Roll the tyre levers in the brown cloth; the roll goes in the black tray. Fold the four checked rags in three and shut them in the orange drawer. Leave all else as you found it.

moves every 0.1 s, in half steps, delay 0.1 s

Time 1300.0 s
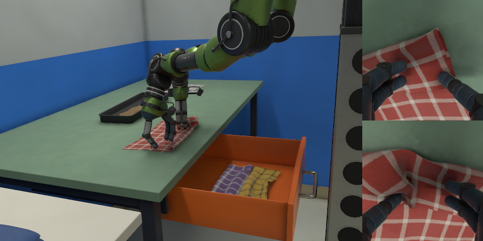C516 R495589564500598483499483402058t500463646i512538646m488538647e577506550 L478589520513598513429518432042t500529645i512471646m488471647e536505461

R505504517 Lt500502500
R506504515t500495500
Rt500494500
Rt500493500
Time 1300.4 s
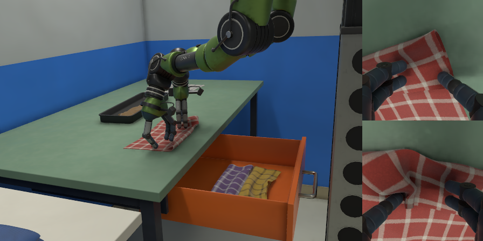C516 R496590567500598483499483402056t500464645i512538646m488538647e577506550 L478589520513598513429518432041t500529645i512471646m488471647e536505461

Rt500492501
Rt500492501 Lt500503501
Rt500492501
Rt500492501
R502498499500500500500t500501501i500496500m500496500 Lt500503501
Rt500510501i500488500m500488500 Lt500504501
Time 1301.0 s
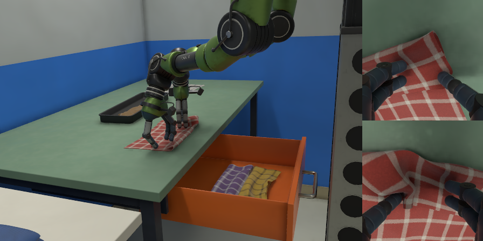C516 R496590567500599483499483401058t500463645i512538646m488538647e578506550 L478589520513598513429518432041t500529645i512471646m488471647e536505461

R502494499t500511500i500488500m500488500
R502484499500502500500t500504499i500498500m500497499
R503474501500504500500t500511497i500492498m500492498
R501468508503508501500t500503500i500498500m500497500
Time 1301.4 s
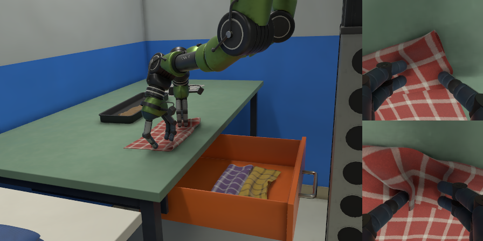C516 R496588567500599483499483401040t500472645i512529646m488528646e578506550 L478589520513598513429518432042t500530646i512471646m488471647e536505461

R502468514503512503500t500509498i500492499m500492499
R502468521506514504500t500497501i500500501m500500501
R504472520506516504500t500497501
R504476518m500503501
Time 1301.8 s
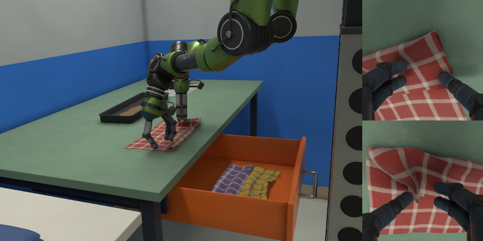C516 R496583570497599485493485401029t500477644i512523646m488523646e580506550 L478589520513598513429518432042t500530646i512471646m488471647e536505461

R501482513503510501500 Lt500504500
hold
hold
hold
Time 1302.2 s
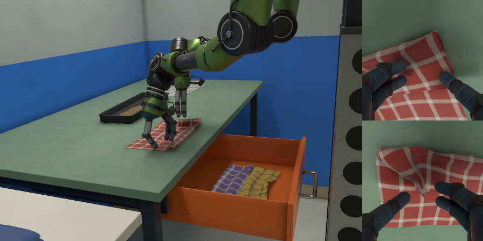C516 R496581572495599487488486402033t500474645i512525647m488525647e580506550 L478589520513598513429518432043t500531645i512471646m488471647e536505461

Lt500502501
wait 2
R501500497500498500500
R501500493498496501500
R499500487496492500500
R498502481495490498500 Lt500501500
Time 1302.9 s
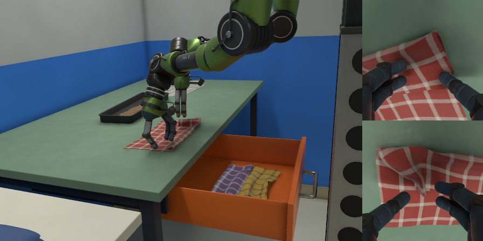C516 R496581571496599486489486402033t500474645i512525647m488525647e580506550 L478589520513598513429518432043t500531646i512471646m488471647e536505461

R497502477492486497500
R498504475491486495500
R497506477492486497500 Lt500501501
R498512479493488499500
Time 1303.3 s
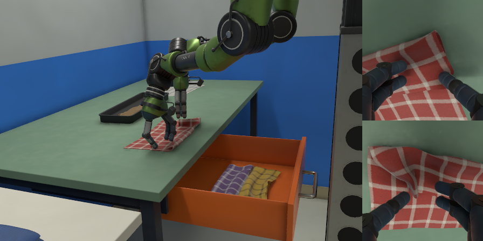C516 R495581568498598482495482402033t500474645i512525647m488525647e579506550 L478589520513598513429518432043t500531645i512471646m488471647e536505461

R498516486
R500520489
R499524492
R499524494 Lt500501500
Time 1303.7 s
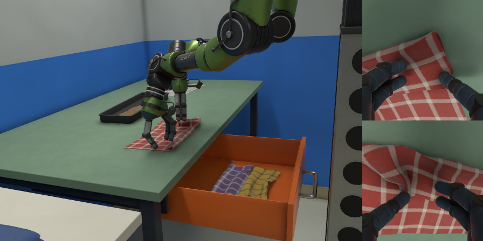C516 R495584566500598479500479402033t500474645i512525647m488525647e578506550 L478589520513598513429518432042t500530646i512471646m488471647e536505461

R500524496
R501522497
R501518497500500500500
R501514497
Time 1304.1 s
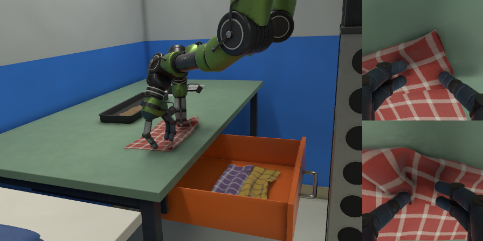C516 R495588565500598479500479402033t500474645i512525647m488525647e577506550 L478589520513598513429518432042t500530646i512471646m488471647e536505461

hold
R502504499
hold
Rt500499501
hold
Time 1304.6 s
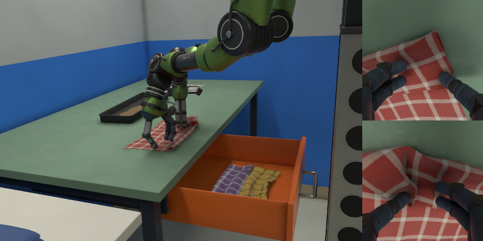C516 R494589565500598480500480402033t500475646i512525647m488525647e577505550 L478589520513598513429518432042t500530646i512471646m488471647e536505461

Rt500498501
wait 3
Rt500497501
R502500499
hold
Rt500497500
hold
Rt500497500
hold
hold
R503502501 Lt500501500
R503502507 Lt500501500
R505502511t500498501 Lt500501500
R506502515 Lt500500501
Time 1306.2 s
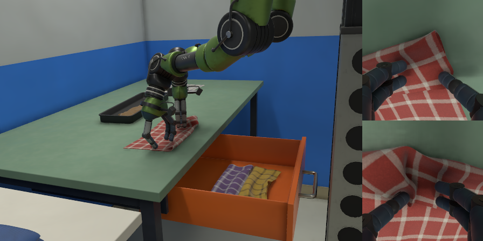C516 R495589565500598479500479402034t500474645i512525647m488525647e577505550 L478589520513598513429518432042t500530645i512471646m488471647e536505461

R507502517
R507504517
R505504517 Lt500501500
R505504517
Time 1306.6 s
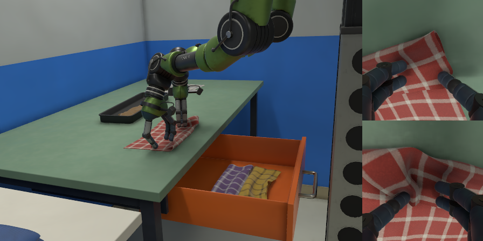C516 R495590568500598479500479402033t500475645i512525647m488525647e577506551 L478589520513598513429518432041t500529646i512471646m488471647e536505461

R505504517t500496501
R507504517 Lt500502500
R506504515t500495501
Rt500494501
